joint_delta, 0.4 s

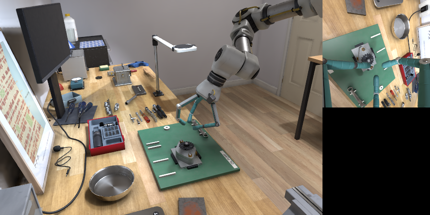R joints 44 69 -77 127 29 -72 123, 525 -341 137, 45 -15 -88, 48 -79 38, 34, tips 0 -23 167, 20 12 168, -21 12 167. Torso joints 488. Base. Camera 834 381 605, -26 -86 -43, -95 32 -5

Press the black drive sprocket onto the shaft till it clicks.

R468532475540340526463501t500500500i500500500m500500500 B500500500
